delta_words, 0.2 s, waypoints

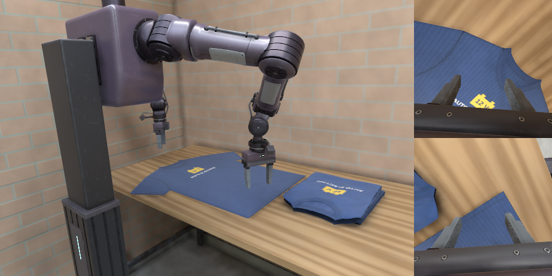R 165 403 947, -1 100 0, -94 -1 -34, 74. L -252 366 1416, 0 100 0, 6 0 100, 74. Base. Camera 522, -1 24 97, 100 5 0

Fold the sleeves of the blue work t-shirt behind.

R right 1 down 11 away 14 ccw 6 L left 12 down 17 near 5 cw 8 close 3 B500500500
